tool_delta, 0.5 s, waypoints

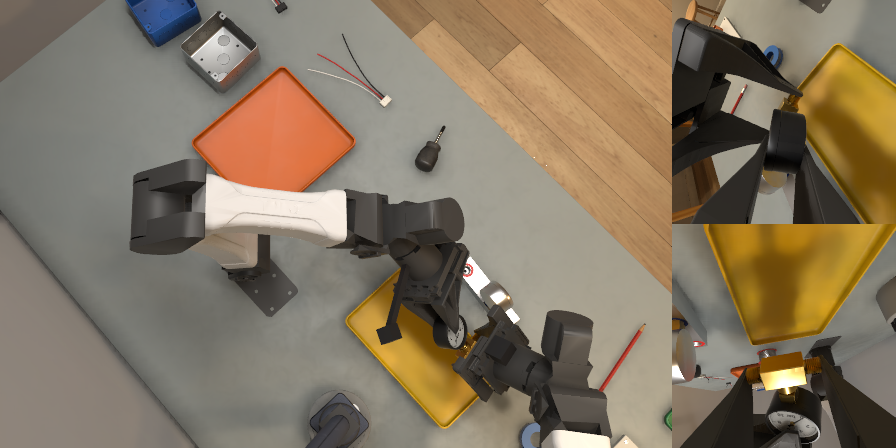R 204 1068 41, -61 68 40, -58 -6 -81, 59. L 161 1026 77, 58 65 -50, -69 71 12, 27. Camera 1970, 0 98 22, 100 0 0

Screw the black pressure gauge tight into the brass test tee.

R499499500500500500490 L500501499500500590490
